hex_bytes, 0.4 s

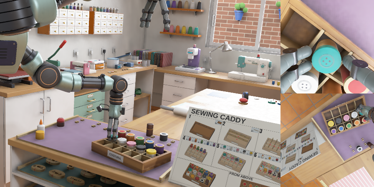R 56 23 1306, 0 100 0, -51 0 86, 126, tips 0 -75 146, 12 74 147, -12 74 147. L -81 523 1495, -1 100 0, 11 0 99, 43, tips 0 31 145, 12 -30 147, -12 -30 147. Base. Camera 1436, 2 21 98, 100 -7 0

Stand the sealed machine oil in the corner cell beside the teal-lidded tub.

80080080080080080000080080080080080080080080080087781A75B800800800A72800800800800800800800800800800800800
